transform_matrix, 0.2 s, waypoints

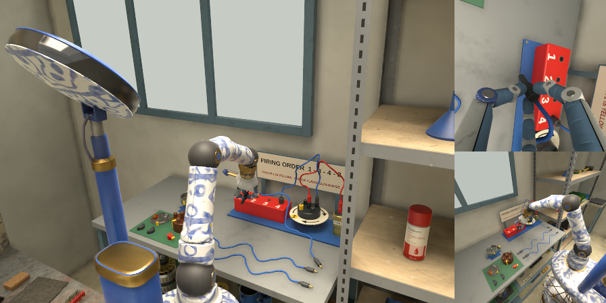R 604 150 153, 38 31 -87, 89 -37 26, 14, tips 0 -15 145, 14 5 145, -15 5 145. Base. Camera -582 -553 879, 78 52 -36, 53 -84 -5
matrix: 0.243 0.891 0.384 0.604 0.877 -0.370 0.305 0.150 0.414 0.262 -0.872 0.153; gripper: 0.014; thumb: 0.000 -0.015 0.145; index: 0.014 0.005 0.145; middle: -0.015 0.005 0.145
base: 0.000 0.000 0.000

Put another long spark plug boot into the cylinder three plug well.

matrix: 0.071 0.897 0.436 0.630 0.965 -0.172 0.196 0.131 0.251 0.406 -0.879 0.157; gripper: 0.000; thumb: 0.000 -0.007 0.142; index: 0.002 0.000 0.138; middle: -0.002 0.000 0.139
